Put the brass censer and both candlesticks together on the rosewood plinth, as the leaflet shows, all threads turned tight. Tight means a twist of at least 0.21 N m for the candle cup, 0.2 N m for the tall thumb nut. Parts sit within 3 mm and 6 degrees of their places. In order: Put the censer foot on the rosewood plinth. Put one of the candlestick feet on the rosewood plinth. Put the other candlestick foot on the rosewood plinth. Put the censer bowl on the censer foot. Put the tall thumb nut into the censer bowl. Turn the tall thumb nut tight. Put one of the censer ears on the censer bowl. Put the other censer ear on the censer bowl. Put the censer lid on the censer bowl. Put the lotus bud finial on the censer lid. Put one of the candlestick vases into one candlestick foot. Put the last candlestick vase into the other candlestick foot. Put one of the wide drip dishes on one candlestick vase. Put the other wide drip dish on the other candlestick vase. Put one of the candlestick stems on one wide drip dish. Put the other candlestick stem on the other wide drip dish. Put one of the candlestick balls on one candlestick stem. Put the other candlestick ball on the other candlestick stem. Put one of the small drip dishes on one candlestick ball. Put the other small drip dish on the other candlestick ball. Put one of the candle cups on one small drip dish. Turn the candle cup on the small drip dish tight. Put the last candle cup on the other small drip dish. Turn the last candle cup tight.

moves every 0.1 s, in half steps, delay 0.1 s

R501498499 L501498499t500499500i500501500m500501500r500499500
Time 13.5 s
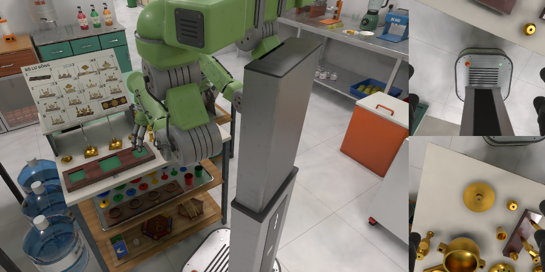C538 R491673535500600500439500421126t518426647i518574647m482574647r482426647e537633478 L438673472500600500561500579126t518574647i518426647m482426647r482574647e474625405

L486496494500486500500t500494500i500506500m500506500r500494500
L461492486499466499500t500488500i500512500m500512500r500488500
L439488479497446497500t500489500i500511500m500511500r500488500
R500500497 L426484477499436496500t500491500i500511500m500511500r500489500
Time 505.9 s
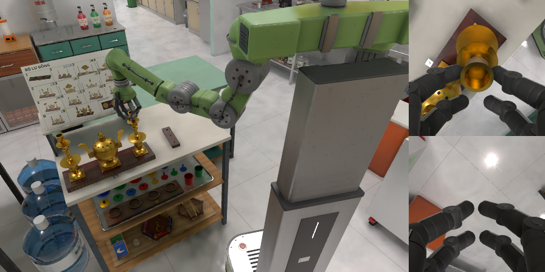C538 R677675549506597524403500523004t519490646i518510646m482510647r482490647e638655480 L412663501500600500593500462027t518521647i518478647m482483646r482516646e478623468

L501498499500504500500t500491497i500513495m500510496r500489496
L497498503500540500500i500513496m500508497
L491498505500586500500t500491497i500513496
L491498511500616500500
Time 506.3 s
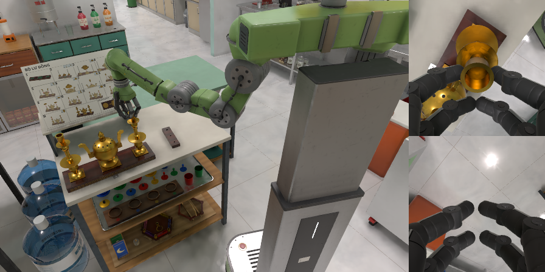C538 R677675549506597524403500523004t519490646i518510646m482510647r482490647e638655480 L411663501500600500584500446024t518520646i518480646m482492642r482506643e477623468

L491498514500622500500i500513496
L495498515500624500500
L499498517500624500500
L505498517500624500500
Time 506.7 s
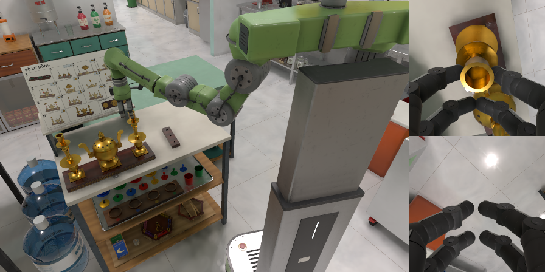C538 R677675549506597524403500523004t519490646i518510646m482510647r482490647e638655480 L409663504500600499513499401024t518520646i518480646m482493642r482506643e476617469

L507498517500622500500
L510498515501622499500e504494507
L515498514501622499500e505504506
L518498508500624500500e510508505
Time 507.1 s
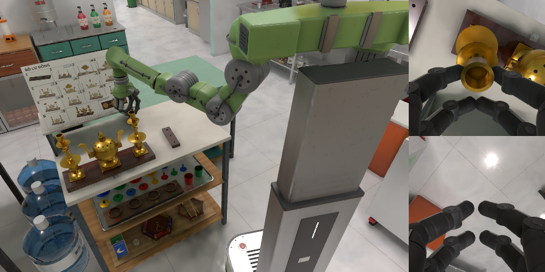C538 R677675549506597524403500523004t519490646i518510646m482510647r482490647e638655480 L410663508500600500433500426024t518520646i518480646m482493642r482506643e476614471

L519498507500624500500e514502501
L521498503500624500500e514504498
L521498497500624500500e516504497
Re500502500 L520498493500624500500e516502494
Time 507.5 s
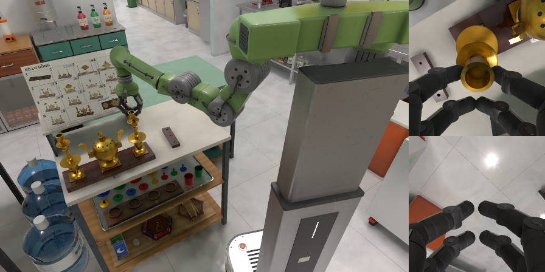C538 R677675549506597524403500523004t519490646i518510646m482510647r482490647e638655480 L414663509500600500401500516024t518520646i518480646m482493642r482506643e480615471

L519498491500624500500e515504492
Re501502501 L518498487500624500500e513502491
L514498482500624500500e512502489
L510498481499624499500e508502491
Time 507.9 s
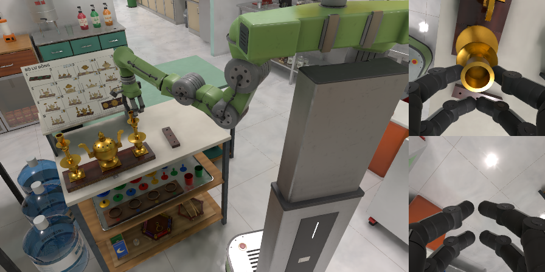C538 R677675549506597524403500523004t519490646i518510646m482510647r482490647e639655480 L417663508499600500440500580024t518520646i518480646m482493642r482506643e482616469

Re501502501 L507498481499624499500e506500492
L501498480500624500500e503502492
L498498480500624500500t500492498i500511497m500502500e500502492
Re501502501 L494498481500624500500t500497499i500505499m500501500r500499500e499494493
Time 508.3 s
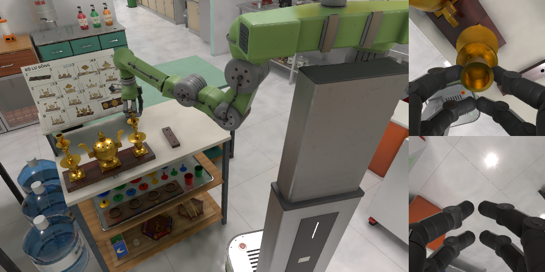C538 R677675549506597524403500523004t519490646i518510646m482510647r482490647e639655480 L418663504500600500524500597024t518520646i518480646m482493642r482506643e484616467

L491498484500620500500t500501500i500499500m500499500r500501500e496492496
L494498490500584500500
L498498494500538500500t500502500i500499500m500498500r500502500
Lt500503500i500498500m500497500r500503500
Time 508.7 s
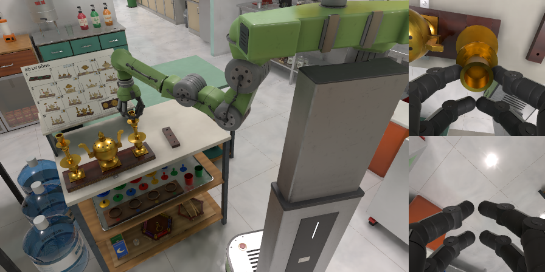C538 R677675549506597524403500523004t519490646i518510646m482510647r482490647e639656480 L416663501500600500580500560027t518521646i518478647m482492643r482507643e483615466

Lt500505500i500496500m500494501r500506501
Li500495500m500488502r500514502
Lt500502500i500497500m500487503r500514503
Lm500489502r500512502
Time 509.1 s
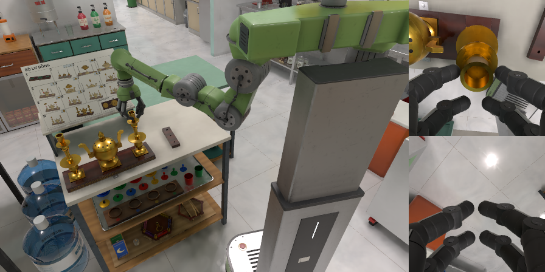C538 R677675549506597524403500523004t519490646i518510646m482510647r482490647e639656480 L416663501500600500581500559036t518526646i518474647m482483644r482516644e483615466

L503498500500482500500m500493502r500507502
L508498506500436500500
L512498511500396500500
L510498515500378500500r500501500
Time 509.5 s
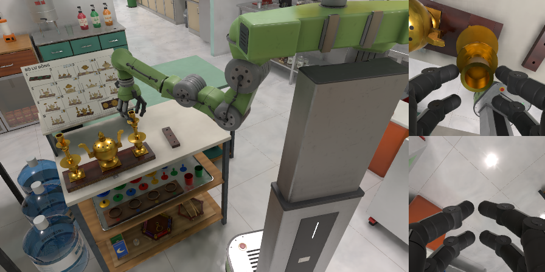C538 R677675549506597524403500523004t519490646i518510646m482510647r482490647e639656480 L417663502500600500561500579037t518526646i518474647m482474646r482526647e483616466

L508500515500378500500m500499500
L503498516500376500500
L499498517500376500500
L495498515500376500500e486514515
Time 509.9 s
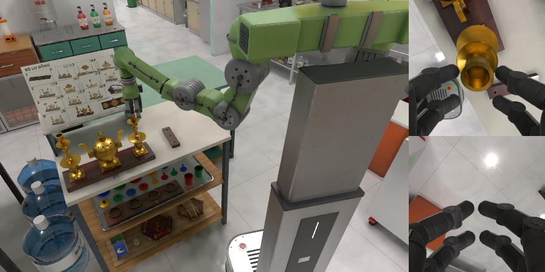C538 R677675550506597524403500523004t519490646i518510646m482510647r482490647e639656480 L418663506500600500478500598037t518526646i518474647m482474647r482526646e482621468

L491500514500376500500e485504513
L488498511500376500500e488498511
Re500496500 L485498508500376500500e485500510
L484498503499378501500e487500506
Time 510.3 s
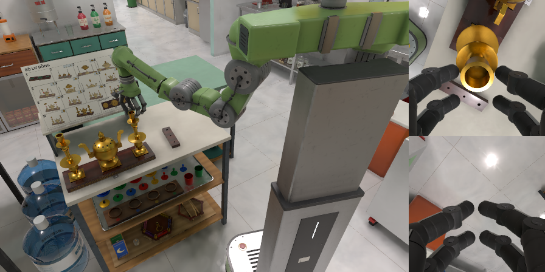C538 R677675550506597524403500523004t519490646i518510646m482510647r482490647e639656480 L415663509501600500411501546037t518526646i518474647m482473647r482526646e479622471

L483498499499376501500e486500505
L483498496501376501500e487500503
Re501500501 L485498492501376501500e487504501
Re500498500 L487496488500376500500e487504501
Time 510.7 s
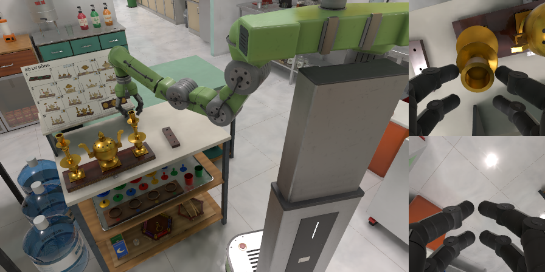C538 R677675550506597524403500523004t519490646i518510646m482510647r482490647e639656480 L412663509500600500408500460037t518526646i518474647m482473647r482526646e476622472

L490498485500378500500e492500497
L490498482500378500500e495498494
L494498481500376500500e499500493
L500498479499376501500e502500490
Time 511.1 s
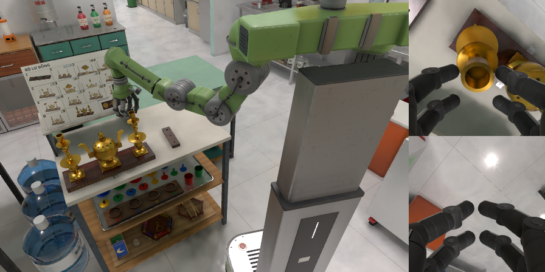C538 R677675549506597524403500523004t519490646i518510646m482510647r482490647e639655480 L409663506500600500471500404037t518526646i518474647m482473647r482526646e474622471

L504498480499376501500e508500491
L507498481500376500500e509500489
L511498482500376500500i500501500e509504489
L515498484500376500500t500497500i500506499m500506499r500494499e512504492
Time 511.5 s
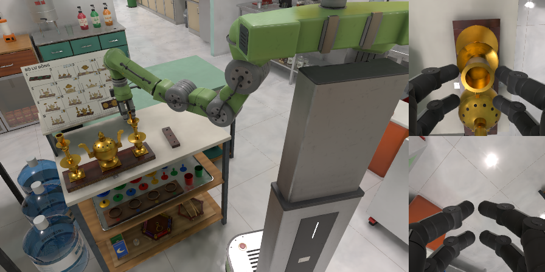C538 R677675549506597524403500523004t519490646i518510646m482510647r482490647e639655480 L410663503500600500556500417037t518526646i518474647m482473647r482526646e475622469

L515498487500396500500t500499500i500501500m500501500r500499500e512504492
L510498494500440500500t500495500i500505500m500506500r500495500e507500496
Li500504500e501500501
Lt500496500r500496500
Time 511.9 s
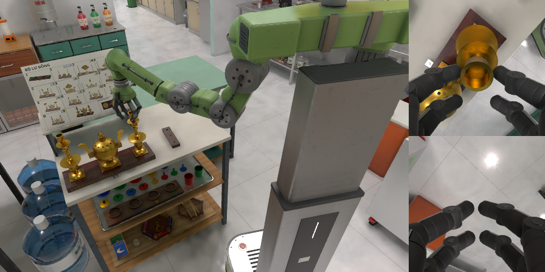C538 R677675549506597524403500523004t519490646i518510646m482510647r482490647e638655480 L412663501500600500593500463029t518523646i518477646m482478646r482523646e477623468

Lt500496500i500499500m500505500r500496500
Lt500501500i500499500r500496500
Lt500499500i500502500m500501500r500499500
Lt500495498i500508498m500505498r500495498
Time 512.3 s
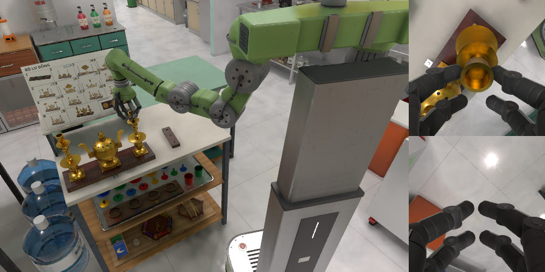C538 R677675549506597524403500523004t519490646i518510646m482510647r482490647e638655480 L412663501500600500593500462028t518521647i518478647m482483646r482518646e477623468

Lt500491497i500514496m500510496r500490496
Lt500490497i500515495m500511496r500489496
L499498499500518500500
L494498502500562500500t500490497
L491498508500602500500
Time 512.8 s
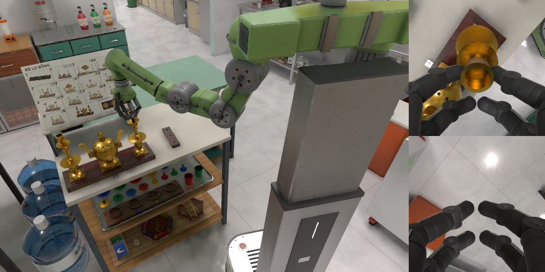C538 R677675549506597524403500523004t519490646i518510646m482510647r482490647e638655480 L412663501500600500591499458024t518520646i518480646m482493643r482508642e477623468

L489498512501620501500
L492498515503624500500
L496498517500624500500
L502498517500624500500
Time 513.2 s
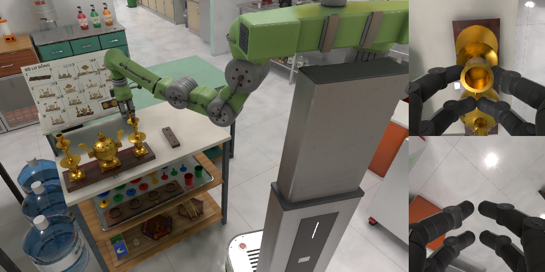C538 R677675549506597524403500523004t519490646i518510646m482510647r482490647e638655480 L409663503500600500535500406024t518519646i518480646m482493642r482507642e476618469

L505498517500624500500
L509498516500624500500e504490507
L512498513500624500500e507500507
L515498511501622499500e508502503
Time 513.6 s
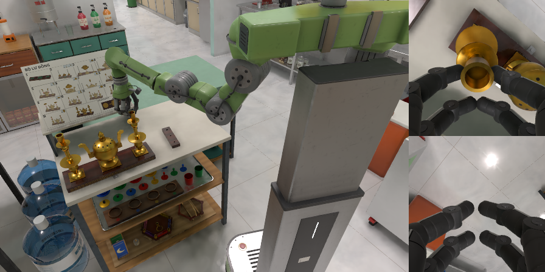C538 R677675549506597524403500523004t519490646i518510646m482510647r482490647e638655480 L410663507500600499450499413024t518519646i518480646m482493642r482507642e476614471

L518498508501624499500e511504501
L520498504500624500500e513506499
Re500502500 L521498500500624500500e516502497
L521498497500624500500e516504494
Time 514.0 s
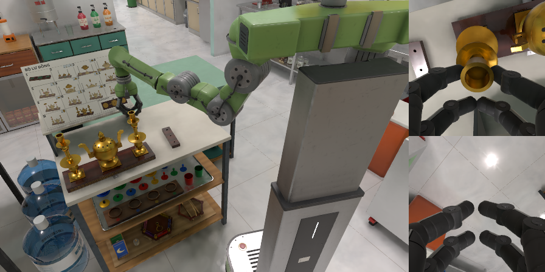C538 R677675549506597524403500523004t519490646i518510646m482510647r482490647e638655480 L413663509500600500401500483024t518519646i518480646m482493642r482507642e478615471

Re501502501 L520498493501622499500e515502492
Re501504501 L519498488501624499500e513502491
L515498484500624500500e512504489
L512498484500624500500e510506491
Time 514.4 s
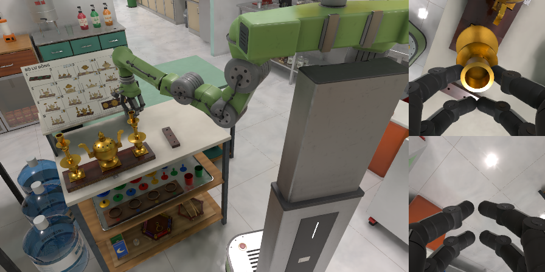C538 R677675549506597524403500523004t519490646i518510646m482510647r482490647e639655480 L416663508500600500424500565024t519519646i518480646m482493642r482507642e481616470

Re501502501 L508498482500622500500e508500491
L504498480500624500500e505500490
L500498479500624500500e503502492
Re501502501 L495498480500624500500t500494498i500509498m500501500r500499500e499494493
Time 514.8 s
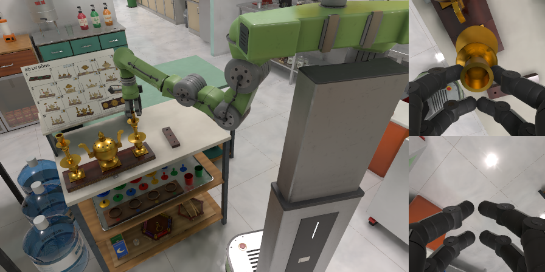C538 R677675549506597524403500523004t519490646i518510646m482510647r482490647e639656480 L418663505500600500501500600023t519519646i518480646m482493642r482507642e484616467

L493498483500624500500t500499500i500501500m500501500r500499500e496494496
L492498485500606500500t500501500i500499500m500499500r500501500e495492497
L495498491500560500500t500502500i500499500m500498500r500502500
L499498496500520500500t500502500i500498500m500497500r500503500
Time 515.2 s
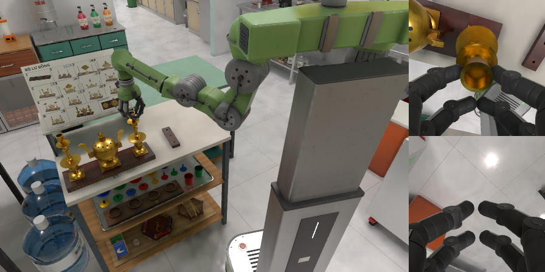C538 R677675549506597524403500523004t519490646i518510646m482510647r482490647e639656480 L416663502500600500575500566026t519520647i518478647m482493643r482508643e483615466

Lt500502499i500498499m500497500r500503500
Lt500506500i500494500m500488502r500511502
Lt500505500i500496500m500486503r500513503
Lt500502500i500498500m500487503r500512503
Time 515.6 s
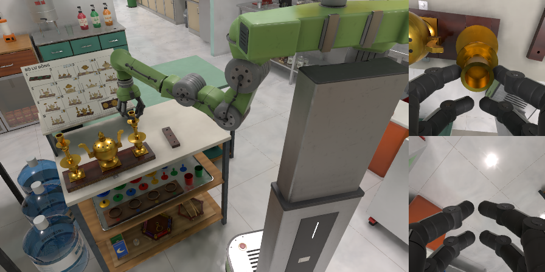C538 R677675550506597524403500523004t519490646i518510646m482510647r482490647e639656480 L416663501500600500581500559033t519524646i518476646m482488643r482512643e483615466

L503498500500482500500m500492502r500508502
L508500506500438500500r500505501
L512500511500398500500m500498501
L512500513500380500500
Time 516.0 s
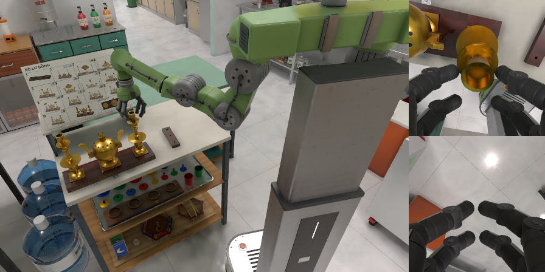C538 R677675549506597524403500523004t519490646i518510646m482510647r482490647e639656480 L416663502500600500569500573037t519526646i518474647m482475646r482525646e483616466

L508498515499376501500m500499500
L503498516500376500500
L499498517500376500500
L495498515500378500500e486512515
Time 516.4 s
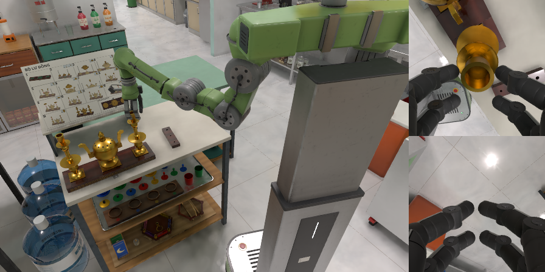C538 R677675549506597524403500523004t519490646i518510646m482510647r482490647e639656480 L418663505500600500489500599037t519526646i518474647m482474647r482526646e482621468

Re497494497 L491498514500378500500e488502513
L488498511500378500500e485504513
L485498508500376503500e484502512
L484500503499376501500e484502509
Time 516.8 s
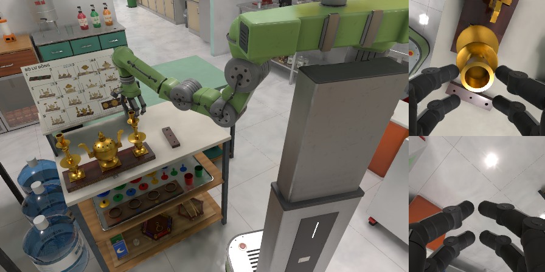C538 R677675550506597524403500523004t519490646i518510646m482510647r482490647e639655480 L416663509501600500417501555037t519526646i518474647m482474647r482526646e479622471

L484496501501376501500e484498506
L483498496501376501500e486498502
L485498492500376500500e487500501
L487498488500376500500e489500499
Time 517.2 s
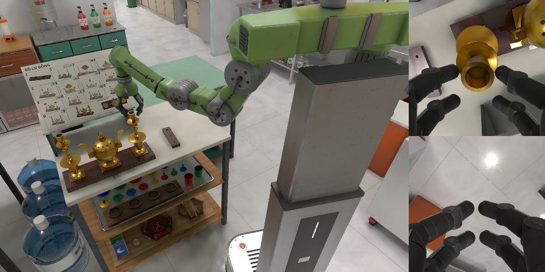C538 R677675550506597524403500523004t519490646i518510646m482510647r482490647e639656480 L412663509500600500404500471037t519526646i518474647m482474647r482526646e476622472

L490498485500376500500e493500495
L491496484501376501500e496498493
L495498480500378500500e498500491
L500498479500378500500e502502490
